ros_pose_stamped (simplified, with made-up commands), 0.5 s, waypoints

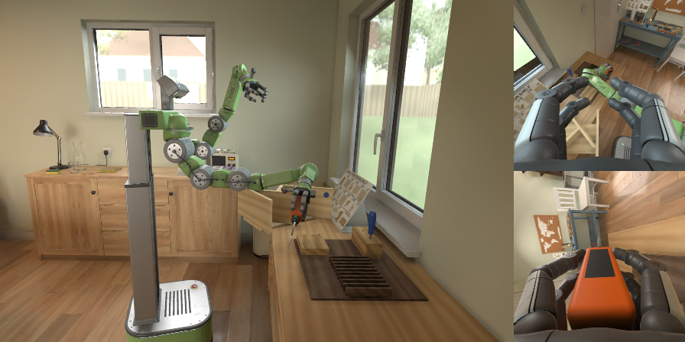R 505 -615 978, -48 -75 -44, 21 40 -89, 35, tips 18 -25 145, 18 25 145, -18 26 146, -18 -24 145. L 477 -150 1423, 22 -82 -53, -96 -26 0, 30, tips 18 22 147, 18 -23 147, -18 -23 146, -18 23 146. Base. Camera 74 -1603 1362, 26 94 -20, 97 -26 1
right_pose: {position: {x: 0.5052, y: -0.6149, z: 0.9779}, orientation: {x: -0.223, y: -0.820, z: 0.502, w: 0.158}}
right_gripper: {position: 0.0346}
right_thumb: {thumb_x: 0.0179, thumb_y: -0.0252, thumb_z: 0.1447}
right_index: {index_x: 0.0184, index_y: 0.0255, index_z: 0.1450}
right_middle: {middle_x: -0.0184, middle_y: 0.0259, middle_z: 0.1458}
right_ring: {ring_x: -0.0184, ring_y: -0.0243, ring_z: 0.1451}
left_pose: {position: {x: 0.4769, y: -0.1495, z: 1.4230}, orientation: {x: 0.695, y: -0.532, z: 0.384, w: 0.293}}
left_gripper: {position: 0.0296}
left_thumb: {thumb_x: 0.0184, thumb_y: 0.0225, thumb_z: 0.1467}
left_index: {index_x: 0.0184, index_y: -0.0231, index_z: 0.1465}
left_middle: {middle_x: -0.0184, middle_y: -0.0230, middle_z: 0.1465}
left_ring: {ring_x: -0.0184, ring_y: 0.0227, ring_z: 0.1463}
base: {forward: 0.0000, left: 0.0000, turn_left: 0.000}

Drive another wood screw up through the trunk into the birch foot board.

right_pose: {position: {x: 0.4675, y: -0.6350, z: 0.9913}, orientation: {x: -0.235, y: -0.704, z: 0.643, w: 0.189}}
right_gripper: {position: 0.0198}
right_thumb: {thumb_x: 0.0173, thumb_y: 0.0099, thumb_z: 0.1277}
right_index: {index_x: 0.0214, index_y: -0.0255, index_z: 0.1110}
right_middle: {middle_x: -0.0154, middle_y: -0.0252, middle_z: 0.1147}
right_ring: {ring_x: -0.0154, ring_y: 0.0256, ring_z: 0.1121}
left_pose: {position: {x: 0.4765, y: -0.1490, z: 1.4231}, orientation: {x: 0.695, y: -0.532, z: 0.385, w: 0.293}}
left_gripper: {position: 0.0302}
left_thumb: {thumb_x: 0.0184, thumb_y: 0.0227, thumb_z: 0.1468}
left_index: {index_x: 0.0184, index_y: -0.0239, index_z: 0.1466}
left_middle: {middle_x: -0.0184, middle_y: -0.0235, middle_z: 0.1470}
left_ring: {ring_x: -0.0184, ring_y: 0.0221, ring_z: 0.1465}
base: {forward: -0.0001, left: 0.0001, turn_left: 0.000}
